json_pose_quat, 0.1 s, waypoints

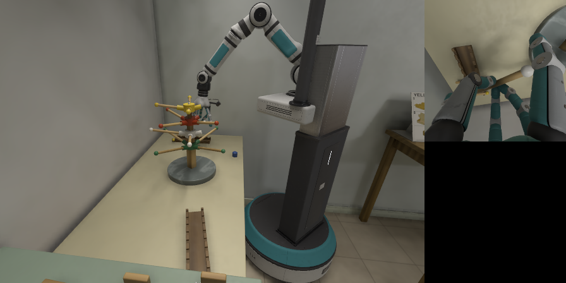R 451 386 184, 1 12 -99, 23 97 12, 6, tips 0 -11 145, 92 -30 144, 6 10 146, -6 10 145, -93 -30 144. Base. Camera -560 1008 576, 75 -52 -41, -57 -82 0
{"arm": {"position": [0.451, 0.386, 0.184], "rotation": [0.002, -0.114, -0.992, -0.062], "gripper": 0.006, "thumb": [0.000, -0.011, 0.145], "index": [0.092, -0.030, 0.144], "middle": [0.006, 0.010, 0.146], "ring": [-0.006, 0.010, 0.145], "little": [-0.093, -0.030, 0.144]}, "base": [0.000, 0.000, 0.000]}

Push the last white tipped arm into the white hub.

{"arm": {"position": [0.400, 0.393, 0.212], "rotation": [0.050, 0.006, -0.996, -0.076], "gripper": 0.018, "thumb": [0.000, 0.017, 0.122], "index": [0.090, -0.029, 0.145], "middle": [-0.009, -0.013, 0.125], "ring": [0.008, -0.013, 0.125], "little": [-0.090, -0.029, 0.144]}}
